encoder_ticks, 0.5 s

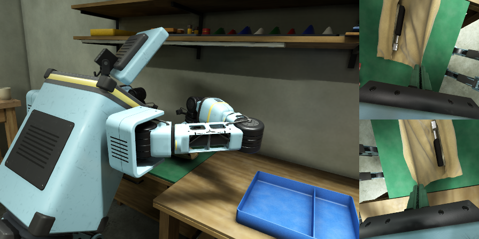R joints 127 55 -84 123 101 -83 -26, 436 -184 113, 2 25 -97, 100 7 4, 3. L joints 119 30 -76 121 91 -89 4, 415 46 113, 4 -24 -97, -100 -7 -3, 2. Torso joints 326. Base. Camera -428 -712 513, 81 53 -27, 56 -83 5
3489,2674,1089,3447,3198,1107,1755,3,3401,2394,1188,3423,3085,1040,2095,2,326,0,0,2048

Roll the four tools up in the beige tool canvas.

3516,2616,1094,3281,3278,1085,1659,3,3415,2406,1222,3298,3149,1046,1970,1,323,0,0,2048
